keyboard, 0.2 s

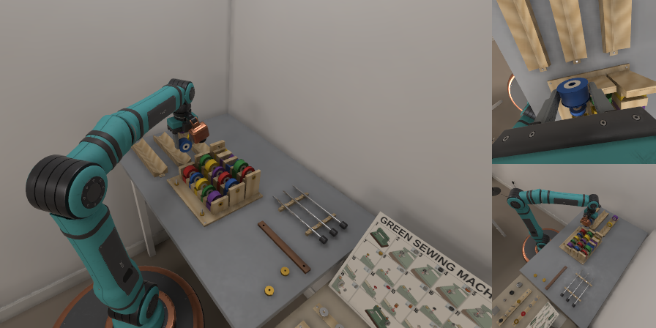R -211 664 988, -1 100 0, 79 1 61, 55. Camera 811, 4 61 79, 100 -6 0

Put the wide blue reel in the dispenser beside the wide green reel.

> d45 r5 s10 x10
